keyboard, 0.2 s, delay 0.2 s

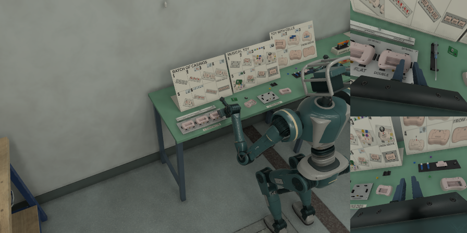R 888 1269 1761, -44 56 70, 85 1 53, 16. L 235 1381 1495, -27 71 65, 91 -3 41, 22. Base. Camera 2242, -4 68 73, 100 6 0

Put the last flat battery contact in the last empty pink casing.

L> k1 j1 x1
